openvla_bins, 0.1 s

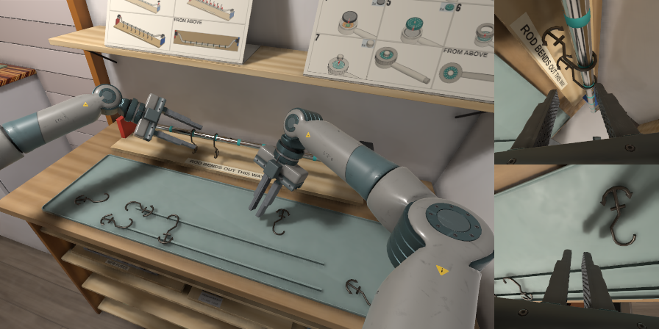R 27 120 713, -39 81 44, 69 57 -45, 16. L -165 -89 831, 84 34 43, 29 -94 18, 55. Base. Camera 599, 3 -78 -63

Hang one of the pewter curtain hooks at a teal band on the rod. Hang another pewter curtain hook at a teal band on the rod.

104 126 125 145 114 115 33 108 138 121 118 108 140 100 128 128 128
